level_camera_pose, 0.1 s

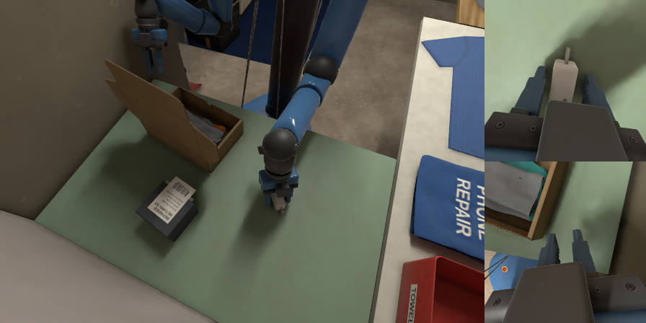R -308 569 658, -4 87 -50, -100 0 8, 22. L 86 679 235, 6 97 -24, -97 0 -22, 52. Base. Camera 702, -2 88 47, 100 2 0
R423642414496587450400500508022 L522670309506597476403500478052 B500500500

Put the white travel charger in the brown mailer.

R423642415 L522670309505597476403500478052
